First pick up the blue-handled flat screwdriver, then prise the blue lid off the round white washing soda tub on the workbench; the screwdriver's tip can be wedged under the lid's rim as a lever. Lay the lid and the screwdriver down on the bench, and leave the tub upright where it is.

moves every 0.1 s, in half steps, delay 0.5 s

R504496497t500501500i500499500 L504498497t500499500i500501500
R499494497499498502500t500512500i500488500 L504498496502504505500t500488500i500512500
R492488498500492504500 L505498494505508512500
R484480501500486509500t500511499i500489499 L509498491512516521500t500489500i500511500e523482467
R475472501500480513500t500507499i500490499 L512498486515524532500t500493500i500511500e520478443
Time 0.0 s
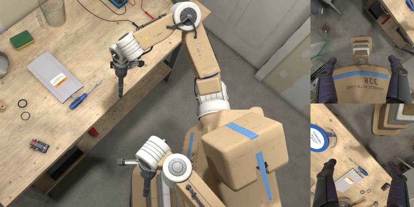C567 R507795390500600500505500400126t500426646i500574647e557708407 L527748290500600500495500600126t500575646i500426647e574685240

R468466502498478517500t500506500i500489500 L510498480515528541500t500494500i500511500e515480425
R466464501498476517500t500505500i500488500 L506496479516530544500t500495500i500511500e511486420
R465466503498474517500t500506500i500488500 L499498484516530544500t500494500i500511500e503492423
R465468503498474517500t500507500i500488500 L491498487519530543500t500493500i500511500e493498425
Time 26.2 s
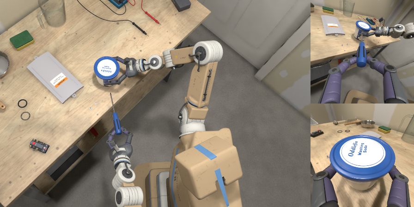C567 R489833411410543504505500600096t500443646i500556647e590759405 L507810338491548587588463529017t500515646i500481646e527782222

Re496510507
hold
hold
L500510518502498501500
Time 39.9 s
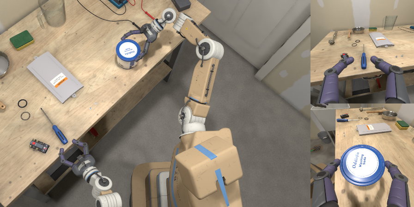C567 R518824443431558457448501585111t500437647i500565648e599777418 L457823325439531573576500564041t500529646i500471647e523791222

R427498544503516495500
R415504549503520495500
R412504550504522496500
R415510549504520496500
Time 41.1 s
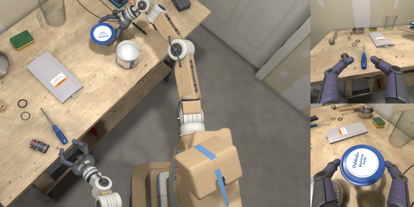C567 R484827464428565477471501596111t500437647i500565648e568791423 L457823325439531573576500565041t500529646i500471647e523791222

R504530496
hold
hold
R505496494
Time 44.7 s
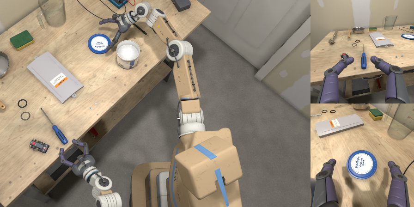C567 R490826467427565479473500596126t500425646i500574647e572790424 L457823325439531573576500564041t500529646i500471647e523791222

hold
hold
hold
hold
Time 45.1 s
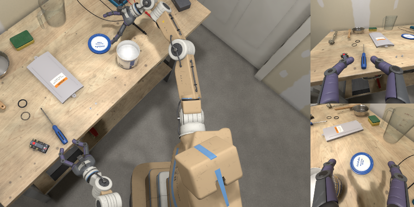C567 R492821467427565479473500596126t500425646i500574647e572789424 L457823325439531573576500564041t500529646i500471647e523791222

hold
hold
hold
hold
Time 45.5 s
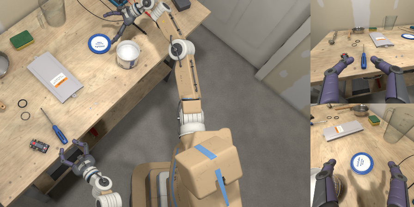C567 R492821467427565479473500596126t500425646i500574647e572789424 L457823325439531573576500564041t500529646i500471647e523791222

hold
hold
hold
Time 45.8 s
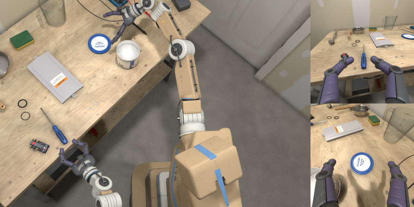C567 R492821467427565479473500596126t500425646i500574647e572789424 L457823325439531573576500564041t500529646i500471647e523791222

hold
hold
hold
hold
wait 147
done
